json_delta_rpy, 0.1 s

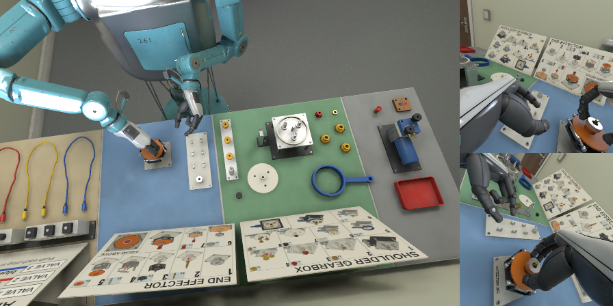R 451 -107 916, 0 -2 -100, 75 67 -1, 36, tips 15 21 125, 24 72 125, 6 72 125. L 408 18 922, 51 -64 -57, -78 -62 0, 18, tips 15 -24 124, 15 -71 126, 6 -44 74. Base. Camera 817 157 1734, -33 1 -94, 17 98 -5

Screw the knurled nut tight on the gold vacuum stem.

{"right": {"rotation": {"roll": -0.1, "pitch": -0.2, "yaw": 5.0}, "grip": 0.36}}
